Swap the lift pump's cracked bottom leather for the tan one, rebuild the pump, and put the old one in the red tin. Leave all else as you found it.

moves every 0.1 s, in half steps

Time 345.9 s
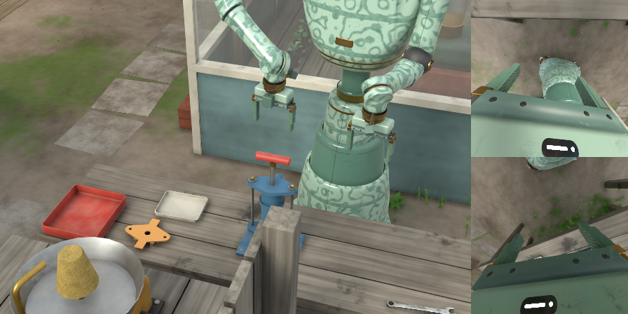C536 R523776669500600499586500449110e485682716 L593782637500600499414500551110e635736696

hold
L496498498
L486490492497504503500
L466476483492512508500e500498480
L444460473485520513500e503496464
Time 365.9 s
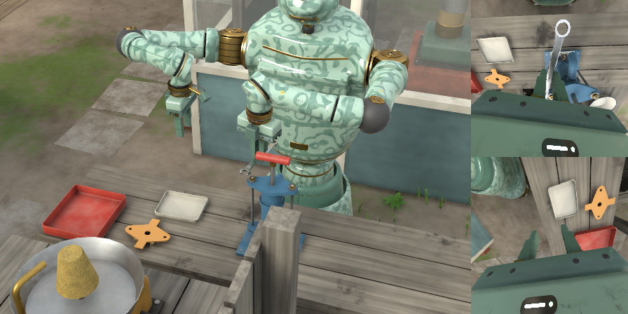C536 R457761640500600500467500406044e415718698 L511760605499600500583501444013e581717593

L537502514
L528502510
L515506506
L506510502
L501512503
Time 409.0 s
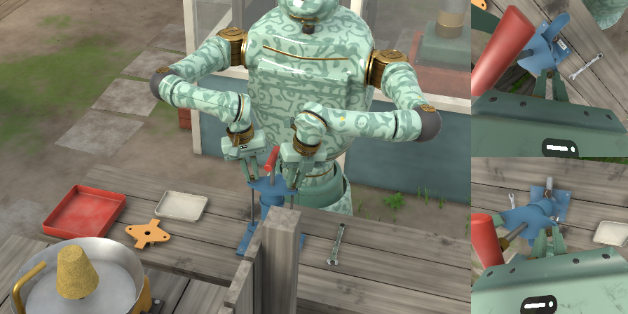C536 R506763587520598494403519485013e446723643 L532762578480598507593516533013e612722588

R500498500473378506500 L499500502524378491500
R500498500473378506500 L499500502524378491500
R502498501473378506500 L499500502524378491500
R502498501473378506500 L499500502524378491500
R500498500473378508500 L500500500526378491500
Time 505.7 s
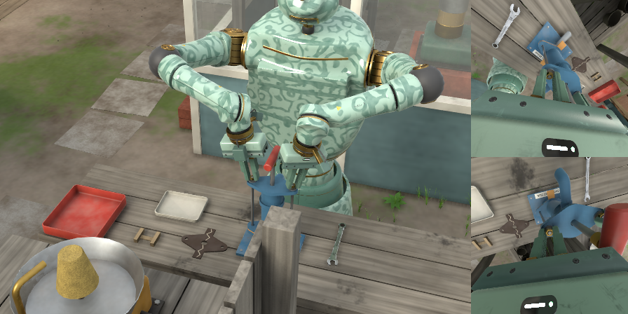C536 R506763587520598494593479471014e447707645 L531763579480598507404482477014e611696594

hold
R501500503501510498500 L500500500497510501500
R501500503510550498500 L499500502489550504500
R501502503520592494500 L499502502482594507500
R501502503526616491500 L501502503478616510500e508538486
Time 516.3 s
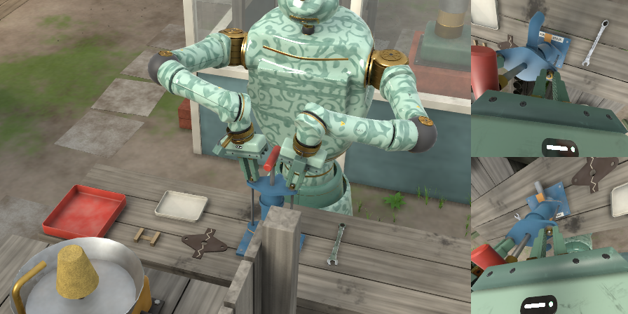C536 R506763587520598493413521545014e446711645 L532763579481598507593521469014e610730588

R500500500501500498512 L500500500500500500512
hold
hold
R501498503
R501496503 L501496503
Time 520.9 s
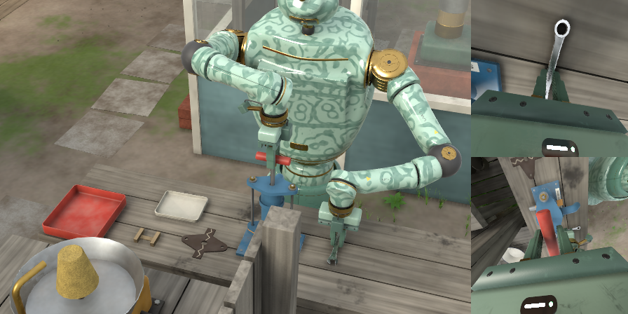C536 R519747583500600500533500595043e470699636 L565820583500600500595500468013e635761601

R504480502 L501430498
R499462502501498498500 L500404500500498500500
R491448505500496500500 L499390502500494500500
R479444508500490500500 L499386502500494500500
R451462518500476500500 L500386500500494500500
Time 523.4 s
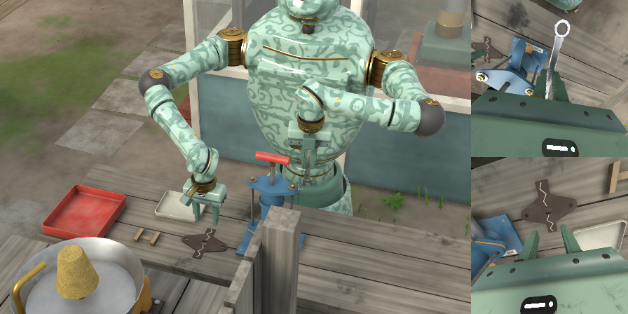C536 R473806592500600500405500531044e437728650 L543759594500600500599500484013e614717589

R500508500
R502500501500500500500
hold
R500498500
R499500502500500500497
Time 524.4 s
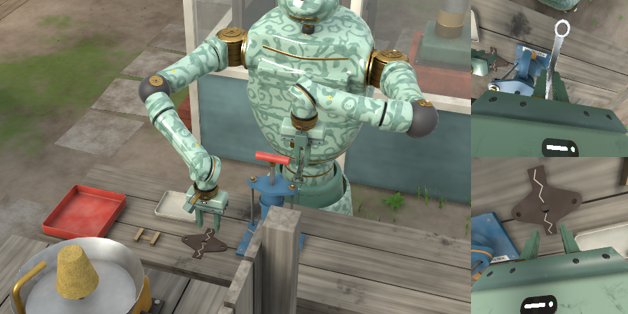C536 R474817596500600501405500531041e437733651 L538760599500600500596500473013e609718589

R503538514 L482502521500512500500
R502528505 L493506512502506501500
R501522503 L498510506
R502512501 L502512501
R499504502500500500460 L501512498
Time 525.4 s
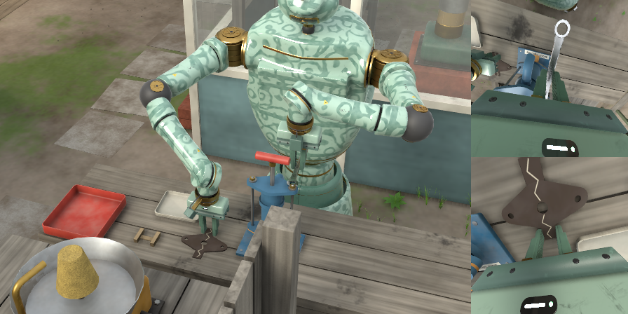C536 R474822597500600500405500531025e437737651 L536763599500600501595500470013e607721588

hold
L501498498
L499498497498500499500
hold
hold
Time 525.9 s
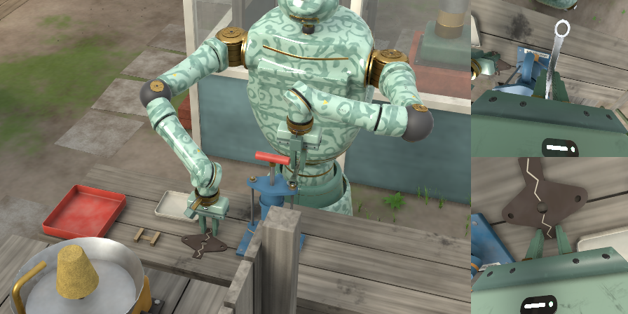C536 R474822597500600500405500531025e437737651 L537763598500600500595500469013e607721588

hold
R502484501 L500500496
R502460501 L500500491
R496424500 L501500492
R487402505500502500500 L502500494500502500500
R460402511500504500500 L508500497500512500500
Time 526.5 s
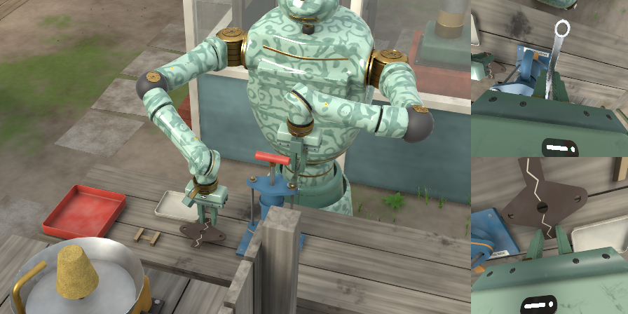C536 R473809597500600500405500532025e434729653 L537763597500600500595500469013e607722588

R432422521500506500500 L513500495500524500500
R407452527500508500500 L518500493500532500500
R392476532502510501500 L520500489500534500500
R385490533502512501500 L520500489500534500500
R385494533500510500500e467492560 L516500489500530500500
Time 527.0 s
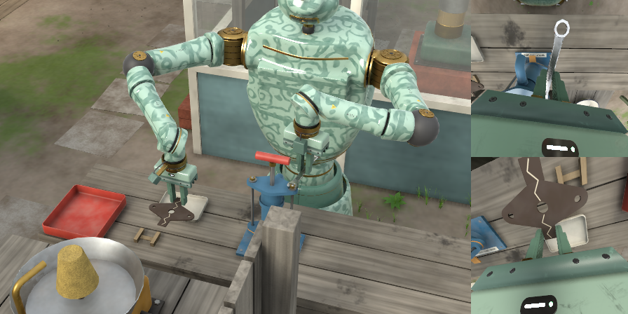C536 R450797604501600500408501539025e423722669 L541763595500600500584500445013e611725588

R388492532500510500500 L509500493500518500500
R388492532500510500500
R388492532499510502500
R387494534501510503500
R388492532501510503500
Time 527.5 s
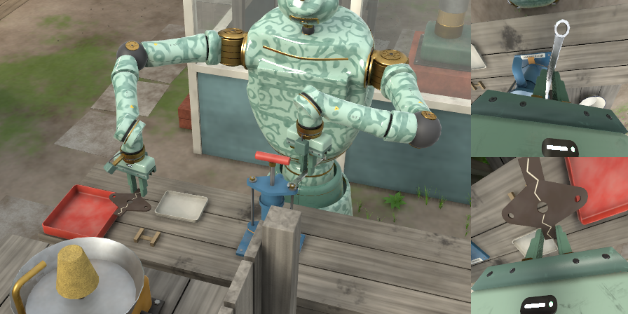C536 R421795613501600500412501547025e417722683 L542763594500600500579500439013e612726588

R388492532500510500500
R390492533500510500500
R394494532500510500500
R415494524501508503500
R443496516501506503500
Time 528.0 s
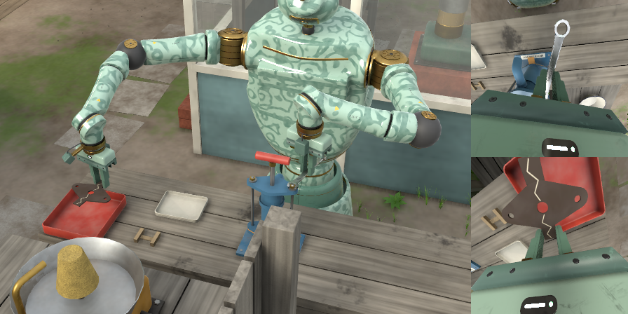C536 R394794621501600500416501554025e416723687 L542763594500600500579500439013e612726588

R473498508
hold
hold
hold
hold
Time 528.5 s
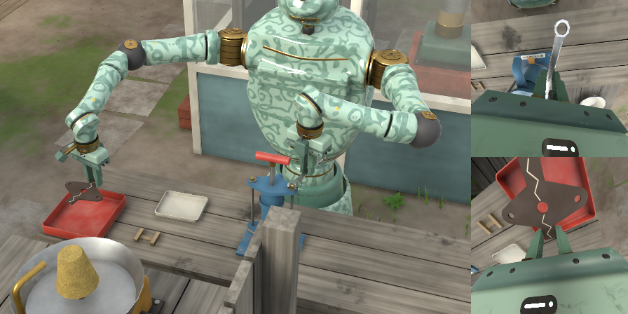C536 R390793622500600500417500555025e416723687 L542763594500600500579500438013e612726588

L504498495500510500500
L510498491500520500500
L512498488500526500500
L511500490500524500500
L506500492499516502500
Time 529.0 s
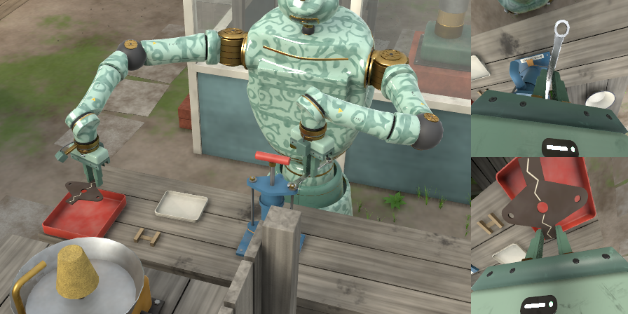C536 R390793621500600500417500555025e416723687 L545763592500600501568500427013e614728588

hold
hold
L498498499500500500500
hold
hold
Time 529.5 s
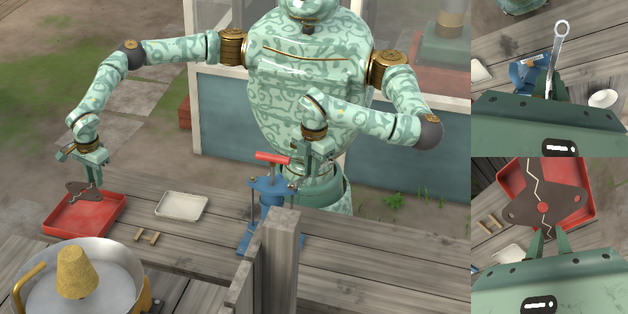C536 R390793621500600500417500555025e416723687 L545763592500600500566500425013e614728588

L502500494499510502500
L507500490499520502500
L510500487500526500500
L508498486500524500500
L504498491500516500500
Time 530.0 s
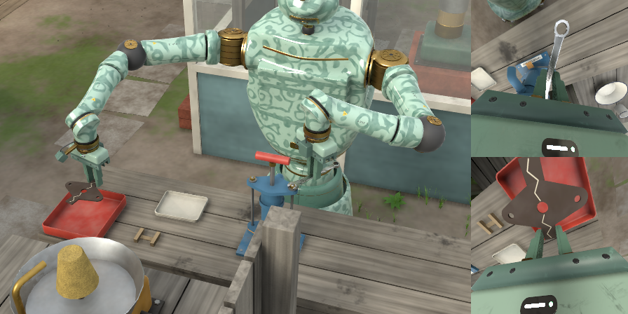C536 R390793622500600500417500555025e416723687 L547763589500600500554500416013e616730588

hold
hold
hold
L503500493499512502500
L506500487499522502500e508502501
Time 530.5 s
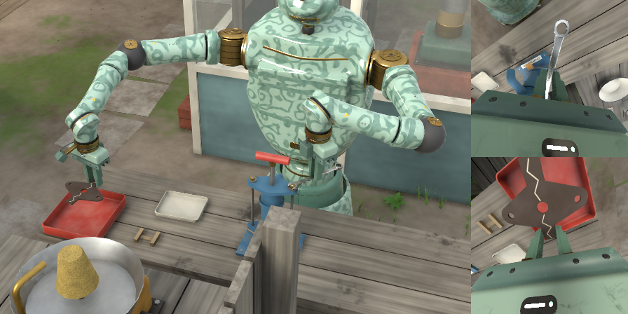C536 R390793622500600500417500555025e416723687 L548763588500600501547501412013e616731589

L506500485499526502500e508496501
L505498485498524499500
L502498490498516499500
hold
hold
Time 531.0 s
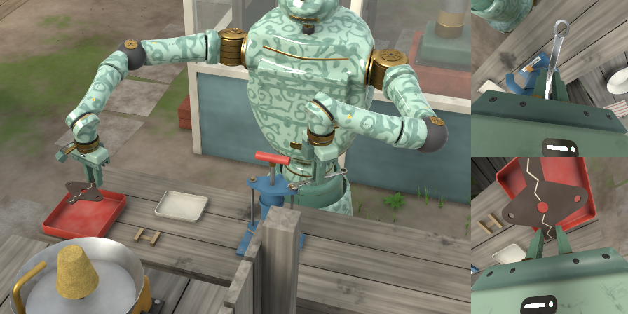C536 R390793622500600500417500555025e416723687 L549763586500600500535500407013e617730589

L501500492500512500500
L502500486499522502500e502502501
L503500484499526502500e506496501
L503498484500524500500
L500498489500516500500
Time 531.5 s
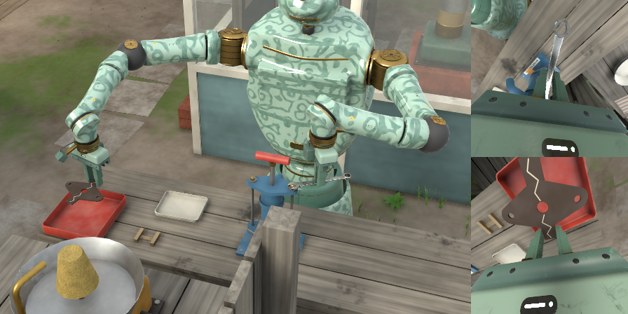C536 R390793622500600500417500555025e416723687 L550763583500600501519501402013e618730589

hold
hold
hold
L497500501497496501500
L498498506497490501500
L502498510500490500500
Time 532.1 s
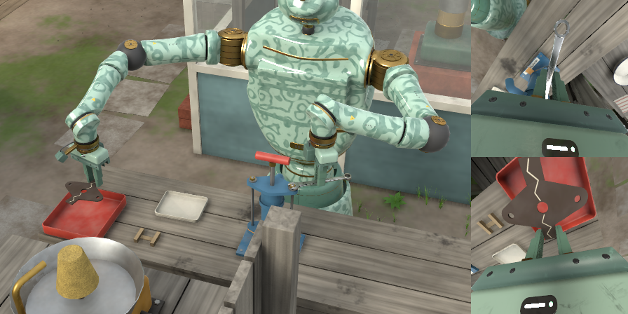C536 R390794621500600500417500555025e416723687 L550763584500600500522500402013e618730589

L510494511
L517486512500498500500
L518476510
L512474507
L506476507500498500500
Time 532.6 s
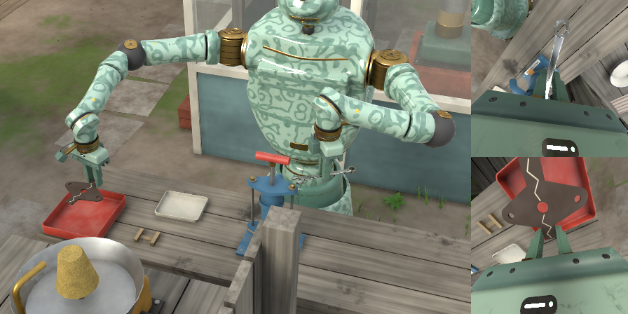C536 R390794621500600500417500555025e416723687 L553759586500600500524500403013e622726589

L497484516500488500500
L489492530500476500500
L477494553500454500500
L467494571501436498500
L459494580500424500500
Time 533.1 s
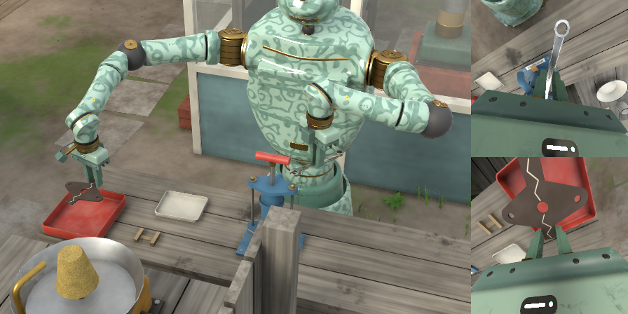C536 R390794621500600500417500555025e416723687 L548757598500600500558500418013e619719589

L452496580500422500500
L443496571500420500500
L432496562500420500500
L422496549500420500500
L416498538500422500500
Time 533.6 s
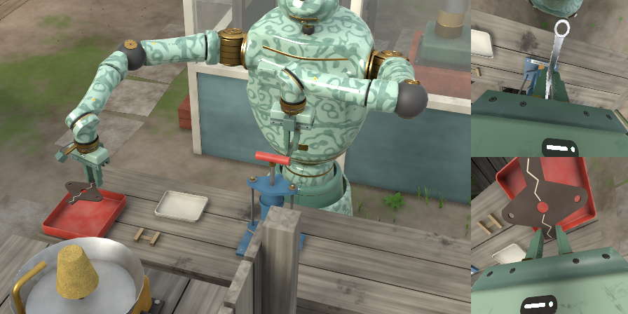C536 R390794621500600500417500555025e416723687 L531757613501600500597499476013e602705591

L413498523500420500500
L412500507499420502500
L414500487499420502500
L417500470497422501500
L420500459497424501500
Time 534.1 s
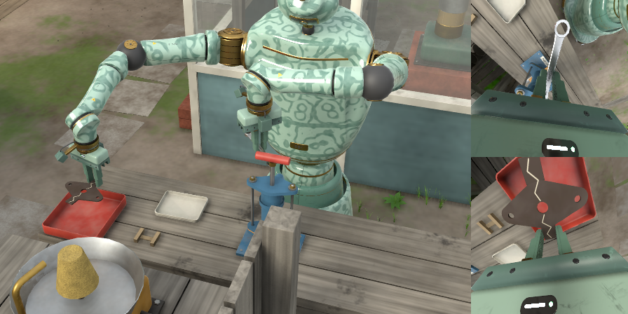C536 R390794621500600500417500555025e416723687 L509757612501600500589499545013e581697598

L427500457499430502500
L449504467499450502500
L471508481499472502500
L488508493499488502500
L496502498
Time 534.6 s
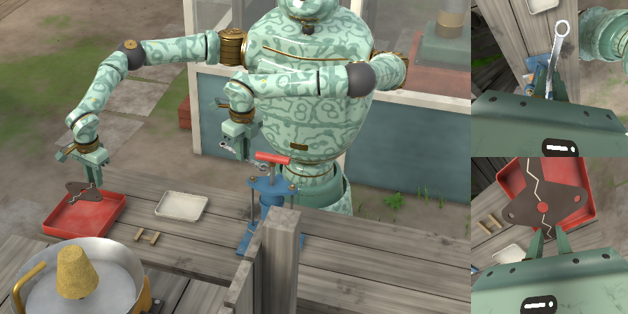C536 R390794621500600500417500555025e416723687 L499759606500600500570500571013e571698603

hold
hold
L494498499500504500500
L483500499500508500500
L469502497500514500500
L460504496500518500500
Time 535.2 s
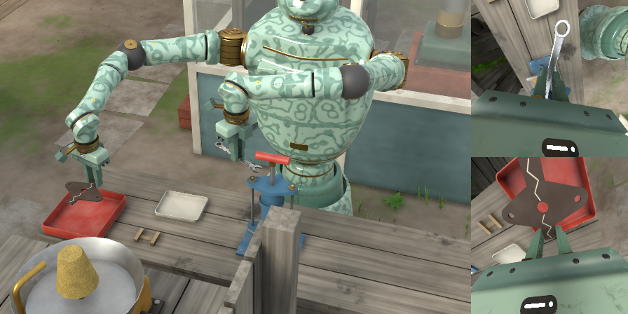C536 R390794621500600500417500555025e416723687 L495759605500600501575499566013e568700604

L467502496500516500500
L477502499497510501500
L489506500
L496510500
L500512500
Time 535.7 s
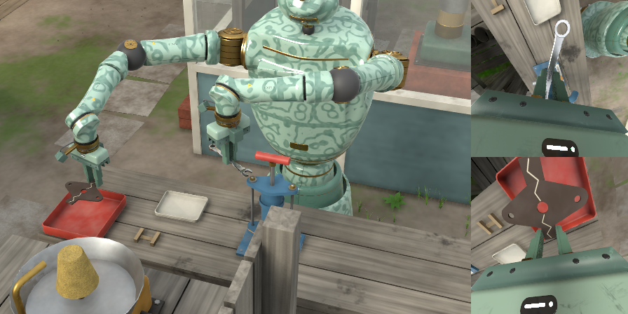C536 R390794621500600500417500555025e416723687 L490761604500600500579500561013e562703606

L502512501
L508508497
L511502494
L509498493
L507498494501500498500
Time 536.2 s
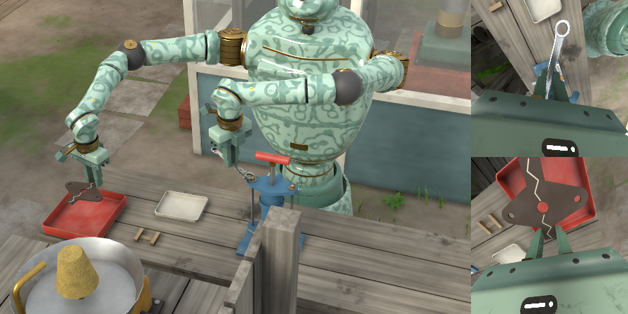C536 R390794621500600500417500555025e416723687 L491763603500600500579500561013e564704605

L505498498
L504500500
hold
L503498499
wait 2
L506498496
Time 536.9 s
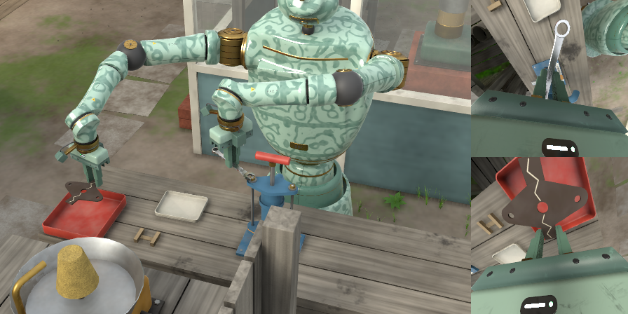C536 R390794622500600500417500555025e416723687 L492763603500600500580500560013e564704604

L511498494
L512500492
L512502492498500499500
L514502497498510499500
L517500505500522500500
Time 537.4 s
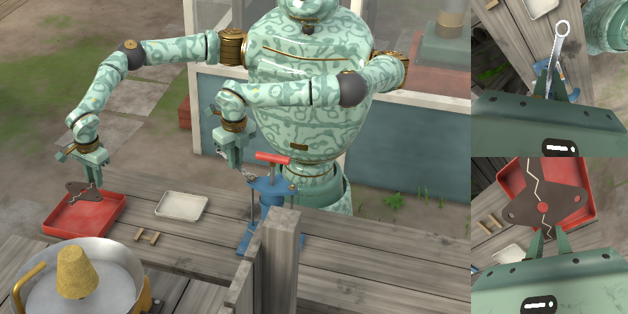C536 R390794621500600500417500555025e416723687 L494763602500600500583500556013e566704603

L519498511500532500500
L521498511500534500500
L522498510500534500500
L520498509501530498500
L513498506501520498500
